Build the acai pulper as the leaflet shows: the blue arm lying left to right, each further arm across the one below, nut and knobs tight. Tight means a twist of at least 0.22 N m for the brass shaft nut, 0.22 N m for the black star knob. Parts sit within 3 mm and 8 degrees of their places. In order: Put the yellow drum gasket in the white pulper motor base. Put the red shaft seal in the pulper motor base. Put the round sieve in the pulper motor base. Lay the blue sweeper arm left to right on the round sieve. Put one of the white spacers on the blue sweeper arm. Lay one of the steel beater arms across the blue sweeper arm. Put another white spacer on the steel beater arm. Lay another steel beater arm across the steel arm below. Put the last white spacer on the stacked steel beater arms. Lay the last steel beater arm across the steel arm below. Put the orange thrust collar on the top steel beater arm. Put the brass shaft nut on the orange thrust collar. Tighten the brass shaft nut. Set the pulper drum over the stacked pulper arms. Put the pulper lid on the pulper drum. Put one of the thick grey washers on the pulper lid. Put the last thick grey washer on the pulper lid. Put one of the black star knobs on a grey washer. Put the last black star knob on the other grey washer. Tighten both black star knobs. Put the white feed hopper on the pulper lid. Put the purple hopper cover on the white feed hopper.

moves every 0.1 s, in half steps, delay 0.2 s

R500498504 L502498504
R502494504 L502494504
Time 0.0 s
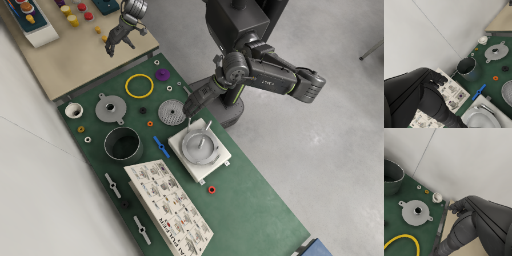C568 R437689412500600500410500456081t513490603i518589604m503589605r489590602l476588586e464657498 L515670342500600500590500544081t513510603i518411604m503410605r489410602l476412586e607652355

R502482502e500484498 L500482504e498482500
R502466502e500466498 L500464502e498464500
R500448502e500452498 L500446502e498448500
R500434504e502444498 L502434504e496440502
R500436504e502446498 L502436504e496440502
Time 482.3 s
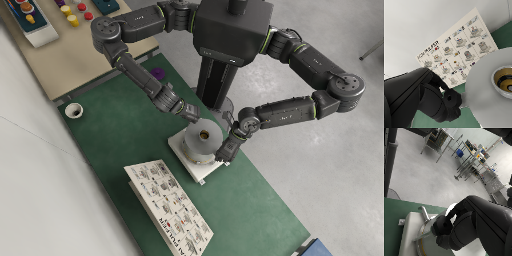C568 R511704345499600501599501485019t511517604i513560605m505536560r492534554l482533548e435643396 L541704306501600501569498572019t513483604i512438605m506464562r492466554l482467549e627637341

R503496508498604498500r500500498e519440512 L502496500500604504500m500500497r500500498
R505496508498606498500m500500497r500500498l500500498 L500496502500608504500t500474491r500500498l500500498
R507496505498612500500t508527491r500500498l500500498 L502496504500612504500m500500497r500500498l500500498
R506494503496614500500 L500496504500616504500e443550469
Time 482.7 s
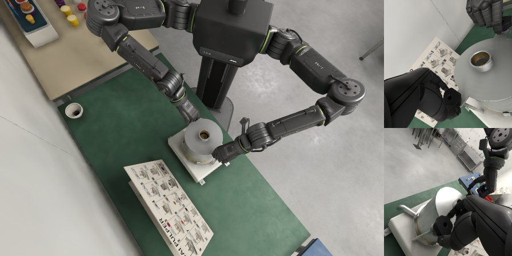C568 R511704345499600501576502435018t509518604i514559605m506536557r492534551l483533546e436633400 L541704306502600500597498525018t515483604i512439605m506464558r492466552l483467547e630643340

R506494501496594498500t512526492m500500498r500500498l500501498 L502496504500594504500m500500497r500500498l500500498
R508494501496556498500 L502496504502558504500
R508494501496524500500t513527491m500501498r500501498 Lt497474492m500499498r500500498l500499499
hold
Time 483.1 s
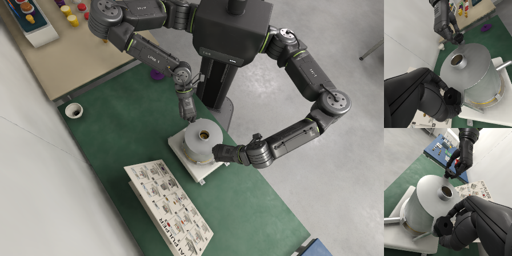C568 R510704346500600501518501402018t507518604i514559605m506536555r492534549l482534544e441632394 L541704306500600500591500458018t516482604i512439605m506464555r492466550l482467545e622653335

Rt514528491i502476491m500501499l500501499
Lt496473491r499499499l500499499
Rt514528491r499501499 L504496504
Ri504477492
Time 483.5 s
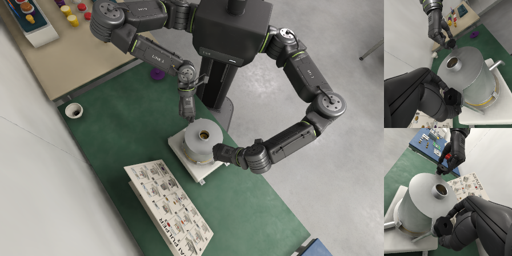C568 R510704346500600500512500401018t508517604i513559605m506537553r492535548l482534543e441632394 L540704306500600501588501453019t515483604i512440605m506463553r492466548l482466544e621654335

L506494503498500500500
L508494503r500499499l500499500
hold
hold
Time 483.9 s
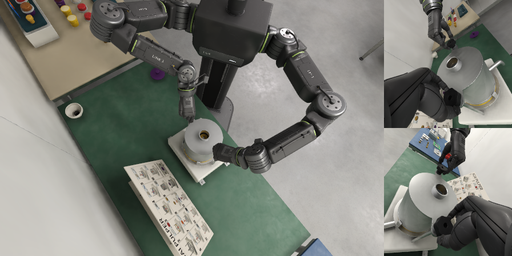C568 R510704346500600500512500401019t511517604i512559605m506538553r491535547l482535543e442632394 L541704306500600500588500453019t513483604i512440605m506463553r491465548l482466543e621653335

R506498501
L506494501
hold
hold
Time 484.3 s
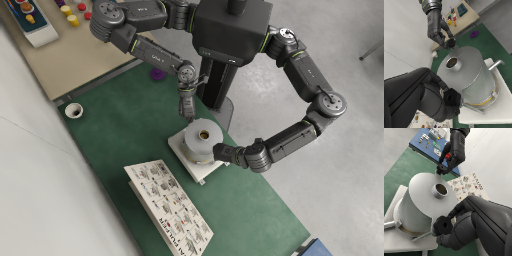C568 R510704346500600500512500401019t512517604i512559605m506538553r491535547l482535543e441632394 L541704306500600500588500453019t512482604i512439605m506463553r491464547l482465543e622653335

Rt509527491i503478493r500501500 L506494501500500500500t500475492i505527490
R510496501500496500500t504514497i501489497 L506494501500496500500t499488497i502513497
R512496501500490500500t499500500i500501500r500499500 L506494501500492500500t500501500i499500500
R512494499500478500500t500499500r500499500 L506494503500480500500i498499500
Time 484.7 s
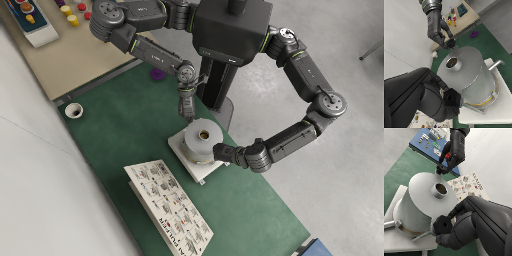C568 R510704346500600500513500401019t513517604i512559605m506538553r491536547l482535543e441632394 L541704306500600500589500454019t512482604i514439605m506463553r491464547l482465543e622653335

R510496501500464500500t501499500i500501500 L506494501500464500500t501502500i499499500
R504498502500436502500t502499500i500501500e478502528 L504498502500436500500t500502500i499499500
R500500502500410502500t501498500i500503500 L502500500500410500500t500504500i499499499
R498500500500394500500t501496500i500506500m500499504r500499503l500499501 L500500502500394500500t500505500i500498499m500501504r500502502l500500502e537442527
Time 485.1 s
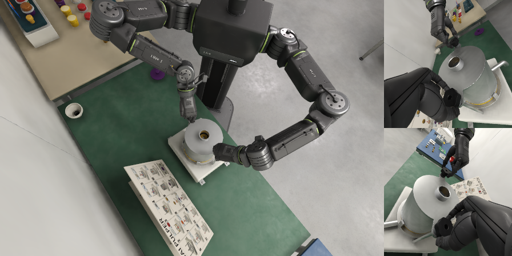C568 R512704346500600501527501404024t511513605i512561605m506538553r492535547l482535543e439632396 L542703306500600500594500467023t512484604i512434606m506463553r491464547l482465543e625652337

R500498498500392498500t500497500m500500505l500498504e477528514 L500500502500390502500m500501506r500502505l500502504
R500496496498390496500t500499500m500500505r500499506l500499503 L500498504500390502500t501502500m500501506r500502505l500501503
R500496500500386496500t500501500i501500500m500500505l500500504 L501498506500388502500m500500505r500500503l501502504e489440513
R500498502500382496500i501500500m500499504l501500504 L499496506500386502500i500501500r500500502l501501503
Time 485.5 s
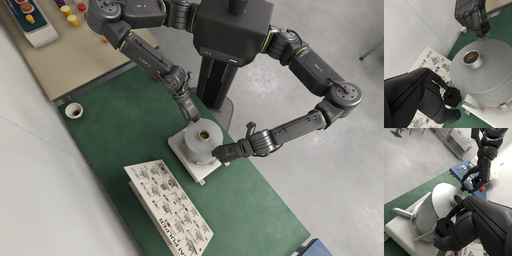C568 R511704346498600501577502436029t512510605i512567605m506537557r492534550l482533545e436636399 L542704306501600500596499527028t512488604i512432605m506464558r491466550l481466546e630641341

R502498504502382496500m500499504r500500503 L498496502498382502500t500499500m500500502r500500502
R504498504502380496500t500501500r500500502e533556439 L498496500496382500500
R502498502502384498500e548536431 L498496500496384500500m500500501r500500502l500500501
R502498502502412498500l500500501 L498496500496412500500l500500501
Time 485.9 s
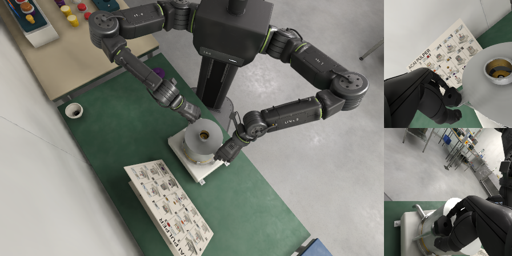C568 R511704346498600500599502490028t513511605i513567605m506536561r492534554l482533549e435646395 L542704307500600502565498576028t513489604i512433605m506464561r491466553l482467549e627635341

R502498502502450498500 L500498502
R502498504
R500498504
L500498504500498498500
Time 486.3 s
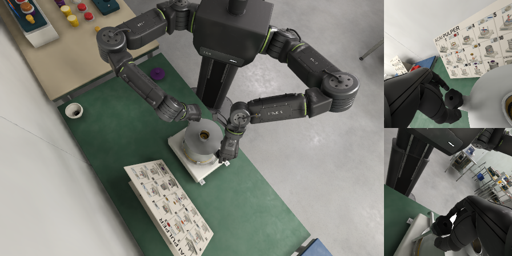C568 R511704346501600500590499544027t513512605i513567605m506536563r492534555l482533550e442651386 L541703306499600500516500599027t513488604i512433605m506464562r492466555l482467550e617633339

hold
hold
hold
hold
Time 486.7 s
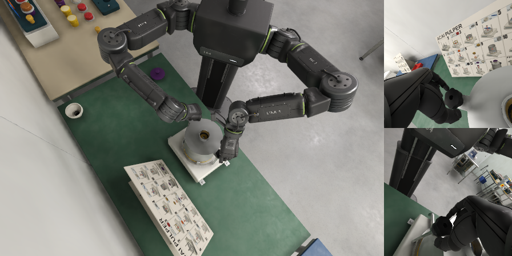C568 R511704346500600501589499545027t513512605i513567605m506536563r492534555l482533550e442651386 L541703306500600500514500599027t513488604i512433605m506464562r492466555l482467550e616633339

hold
L498500502
hold
L498502502
hold
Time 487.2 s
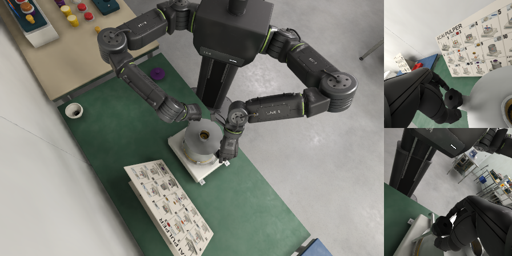C568 R511704346500600501589500545027t513512605i513567605m506536563r492534555l482533550e442651386 L541703306500600500514500599027t513488604i512433605m506464562r492466555l482467550e616633338

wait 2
Rt500504500i500497500 L500498502t500496500i501504500
Rt500505500i500495500 Lt500495500i500505500
Rt500505500
Rt500505500i500496500 Lt500501500i500504500
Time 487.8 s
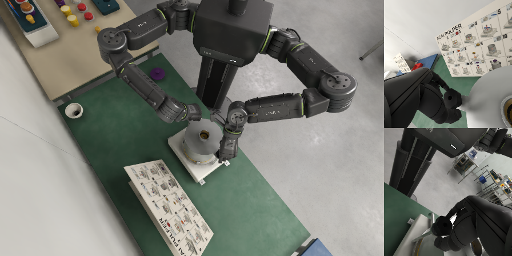C568 R511704346500600501589500545026t513512605i513566605m506536563r492534555l482533550e442651386 L541704306500600500514500599026t513487604i512434605m506464562r492466555l482467550e616633338

Rt500501500i500499500 Lt500499500i500501500
Rt501510498i501491499m500500499r500500499l500500499 Lt501487498i502512498m500500499r500500499l500500499
Rt501518496i502483496m500500497r500500497l500500498 Lt502476494i503521495m500500497r500500497l501500498
Rt502523493i503478493 Lt501482496i502515497
Rt502523493i503478493m500500497l501500498 Lt501481496i502517496m500500497l501500498
Rt503525493i503476493m500500497r500500498l501500498 Lm500500497r500500498l501500498
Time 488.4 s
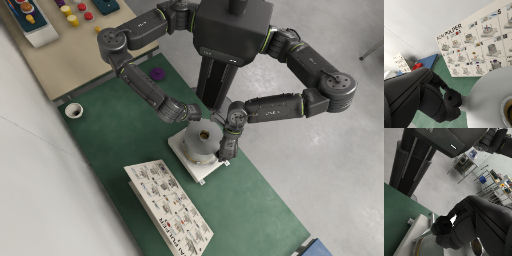C568 R511704346500600501589500545019t512517604i513561605m506536561r492534553l482533549e442651386 L541704306500600500514500599020t513484604i513439605m506464560r492466553l482467549e616633338

Rt503525492r500500498 Lr500500498
Rt503526492i503475492m500500497r500500498l500500498 Lm500500497r500500498l500500498
R500498504498502500500r500500498l500500498e502492500 L500498502500502500500
R500498504498508500500t504527491i504475491m500500497r500500498 L500498502500508500500m500500497r500500498l500500498
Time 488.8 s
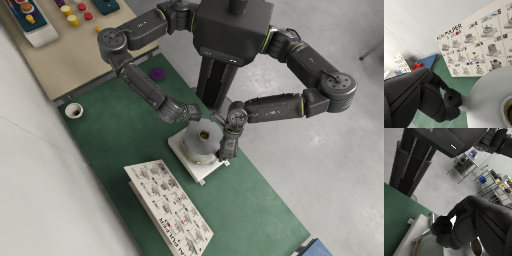C568 R511704346500600501589499545018t512518604i513560605m506536557r492533551l483533547e442651386 L541704306500600500514500599020t512484604i513439605m506464557r492467551l483467546e616633338

R500498502500516500500t504528491i504474491r500501498l500500498 L500498502500516500500
R500498502500526500500t505530489i504472489 L500498502500526500500t502485497i502513497r500499498l500499498
R500500504500540500500t505531489i503471489m500501499l500501499 L500498502500540500500m500499499
R500500504498558500500m500501499r500501499l500501499 L500498502500558502500t501481496i503517496
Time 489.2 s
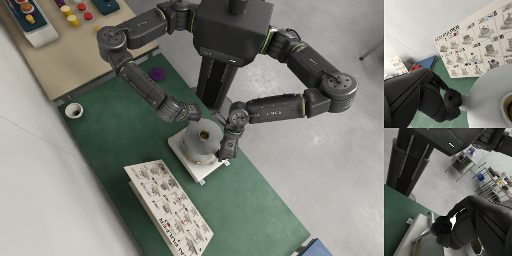C568 R511704346500600500593500538018t511518604i514560605m506536554r492534549l482533544e441650387 L541704306500600500522500598020t513484604i512439605m506464554r492467549l482467544e617633339

R500498504500564500500t507531489e475478536 L500498504500564502500t499478494i503520495m500499499r500499499l500499499e541512510
R500498504500548500500 L500498504498548502500t498475493i503523493
Rt512531488m500501499r499501499l500501499 Lt497473491i504526491r500499499
Rt514532488i499472488 Lt496471490i505529489r500499499l500499500
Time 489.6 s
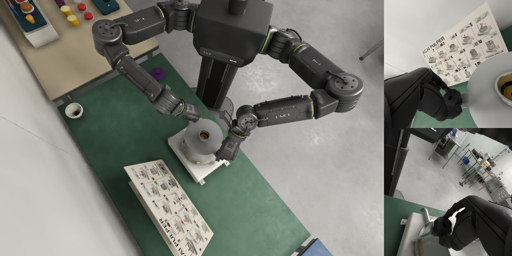C568 R511704346500600500600500510017t506518604i518559605m506537553r492535548l482534543e437648391 L541704306500600500549500587019t517482604i512439605m506463553r492465548l482466543e623635340

L500498502500502500500i505530489
Rt515531488r500501500
Rt516532488 Lt498470489
hold
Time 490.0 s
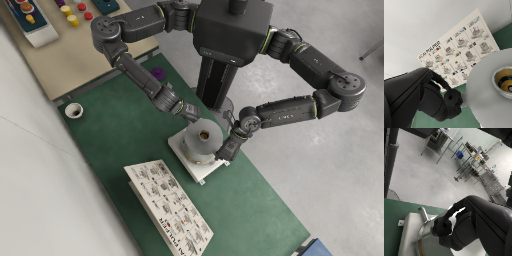C568 R511704345500600500600500503018t507518604i517559605m506538553r491536547l481535543e436647393 L541704306500600500555500584019t515483605i517440605m506462553r492464547l482465543e625635341

R500498504500506500500 L498498504500506500500
R501498506500512500500 L498498504500512500500
R501500506500522500500t515533487 L500498502500522500500
R501500506498532500500 L500498502500532500500t501470489i500528489
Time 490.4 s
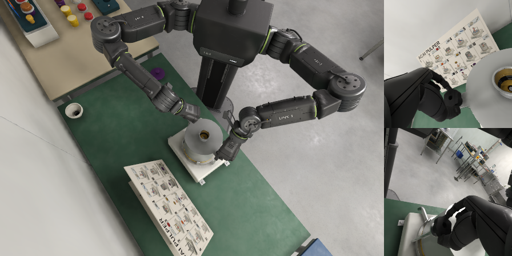C568 R511704345500600500600500502019t509517604i517559605m506538553r491536547l482535542e436647393 L541704306500600500556500583019t514483605i517440605m506462553r492464547l481465543e625635341

R501500506500546502500 L500498504500548500500
R501500506500560502500e494458525 L500500504500562500500
R503500506500570500500t515533487 L502498502500574500500
R503498508500574500500 L502498504500576502500
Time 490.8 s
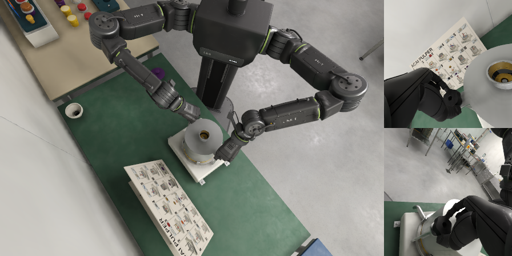C568 R511704345500600500597500477019t512517605i517559605m506538553r491536547l482535542e435643397 L541704306500600500575499566019t517482604i512440605m506462553r492464547l482465543e628637341

R503498508500556498500e517440513 L500498504500560502500
R505498508500532498500e514460505 L500498504498536502500t493471490i505529489
R505498508500514500500e508482499
Lt490471489
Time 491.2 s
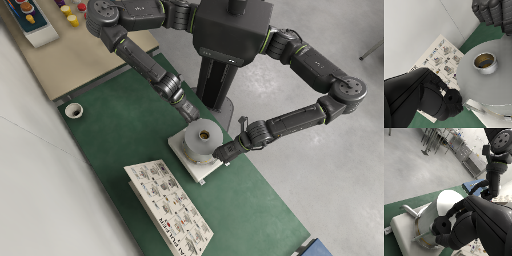C568 R511704345500600500584500446020t513516605i517559605m506538552r491536547l482535542e436633400 L541704306500600501593500536018t521482604i512440605m506462553r492464547l482465543e630641341

hold
hold
R505498506500506500500 L501498506500508500500
R505500506500514500500e502498498 L500498504500516500500t490471489
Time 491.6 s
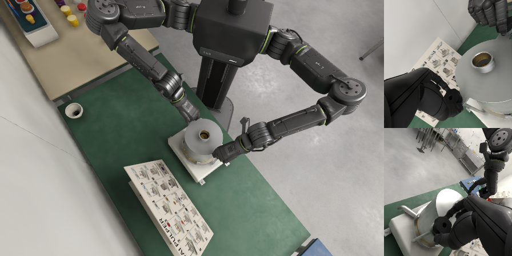C568 R511704345500600500583500445020t516516605i516559605m506538552r491536547l482535542e436632400 L541704306500600500594500535018t520482604i514440605m506462553r492464547l482465543e630641341

R505500506500526500500e502498500 L500498504500526500500
R505500506500540502500e500506498 L502498504500530500500
R505500506500564502500e499508494 L502498504500524500500t489471489
R504500504500582502500
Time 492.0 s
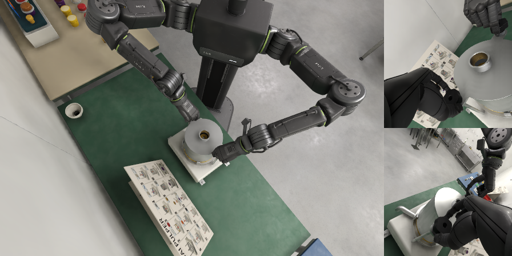C568 R511704346500600501576501435020t516516605i517559605m506538552r491536547l482535542e436632400 L541704306500600500597500524018t520482604i514439605m506462553r492464547l482465543e630644340

R504498502498568500500
R504498502496542498500 Lt488471489i503530488
hold
hold
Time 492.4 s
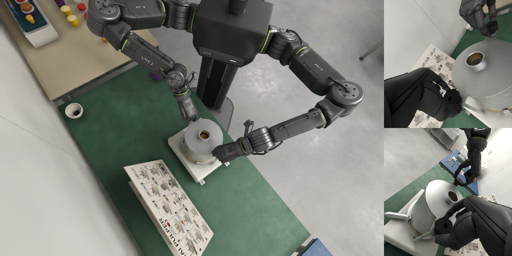C568 R511704346500600501549501413020t513516605i517559605m506538552r491536547l482535542e437633399 L541704306500600500598500519018t518482604i514439605m506462553r492464547l482465543e630645340

hold
hold
hold
L502498504500504500500
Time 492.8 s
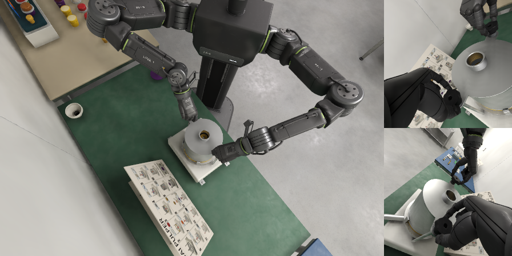C568 R511704346500600500546500411020t513516605i517559605m506538552r491536547l482535542e437634399 L541704306500600500598500519019t514482604i517439606m506462553r492464547l482465543e630645340

L502498502t495471489i500529488
hold
hold
Lt498471490i506530488
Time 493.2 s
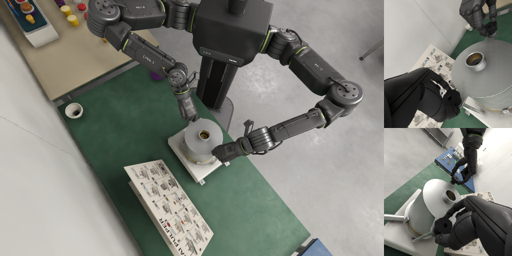C568 R511704346500600500546500411020t514516605i517559605m506538552r491536547l482535542e437634399 L541704307500600500598500518019t511482604i512440605m506462553r492464547l482465543e630645340

hold
hold
R506498501500506500500
R506498501500514500500
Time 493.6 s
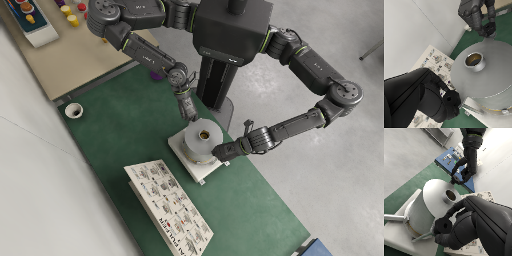C568 R511704346500600500545500411020t514516605i517559605m506538552r491536547l482535542e437634399 L541704307500600500598500518019t512483604i512440605m506462553r492464547l482465543e630645340

R506498499500526500500
R506498499500536500500 L506498497
R506498499500548500500
R506498499500550502500
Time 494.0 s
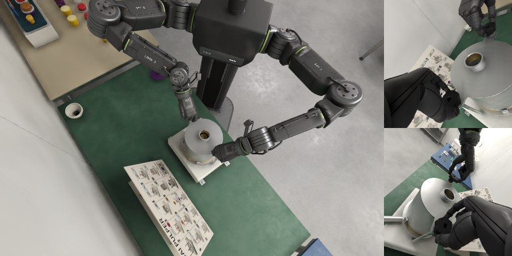C568 R511704346500600500535500406020t513516605i517559605m506538552r491536547l482535542e438634397 L541704307500600500598500518019t512483604i512440605m506462553r492464547l482465543e630645340

R506498499500540502500e524490474
hold
hold
hold
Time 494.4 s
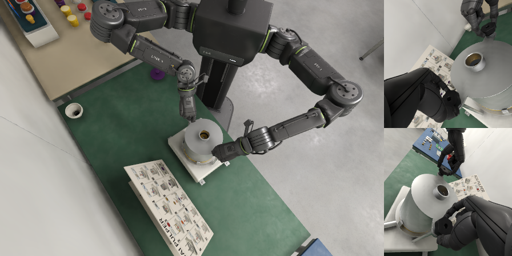C568 R511704346500600500515500401019t510517604i518559605m506538552r491536547l482535542e440633394 L541704307500600500598500518019t512483604i512440605m506462553r492464547l482465543e630645340

hold
L504498498500510500500
L504498498500520500500
L504498498500532500500
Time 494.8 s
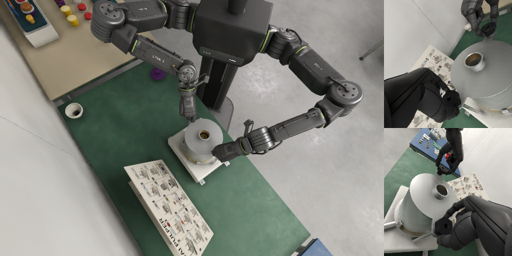C568 R511704346500600500513500401019t510517604i518559605m506538552r491536547l482535542e441633393 L541704307500600500598500517019t512483604i512440605m506462553r492464547l482465543e630645340

L504498498500538502500
L506498497500544502500e485522489
L504498500498542502500
L504498500498532500500
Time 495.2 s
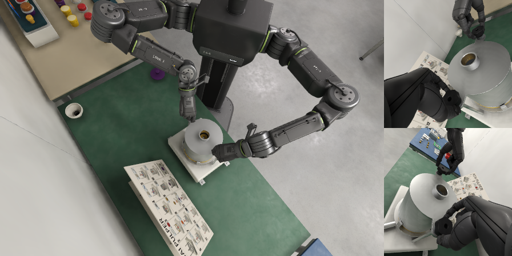C568 R511704346500600500513500401020t511516604i518559605m506538552r491536547l482535542e441633393 L541704307500600501600500497019t516482604i512440605m506462553r492464547l482465543e629649338

Lt491471489
hold
Lt488471489
hold
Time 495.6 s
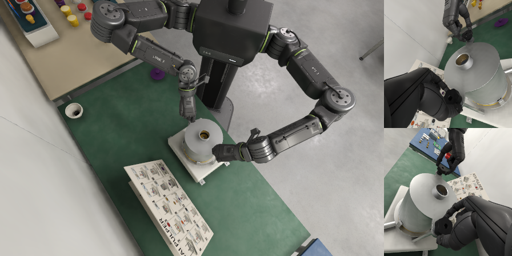C568 R511704346500600500513500401020t511516605i518559605m506538552r491536547l482535542e441633393 L541704306500600500599500484018t518482604i512440605m506462553r492464547l482465543e627650337

hold
R504498502500500500500
Lt487471489i505531487
hold
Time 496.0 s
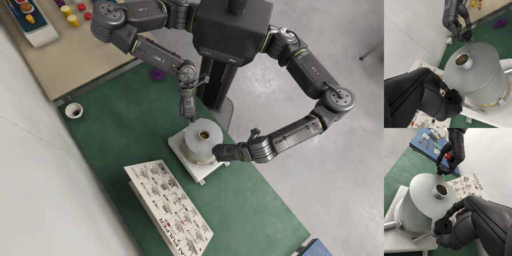C568 R511704346500600500513500401020t512516605i518559605m506538552r491536547l482535542e441633393 L541704306500600500599500484018t518482604i512439605m506462553r492464547l482465543e627650337

hold
Rt510521494i498481494 Lt495482495i502520494
R504500500t502503500i499497500 Lt501497499i497504499
Rt500499500i501500500 Lt503501500i496499500
